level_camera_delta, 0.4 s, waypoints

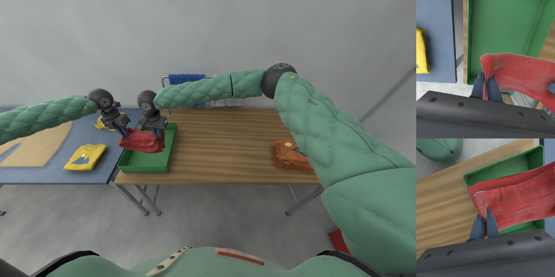R -259 519 509, -8 100 1, -99 -8 10, 8. L -434 521 520, 8 100 -1, 99 -8 -10, 10. Base. Head 0 46. Camera 729, 0 73 69, 100 -1 0

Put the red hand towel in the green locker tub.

R496540507499488498497 L495540494501488502497 B500500500
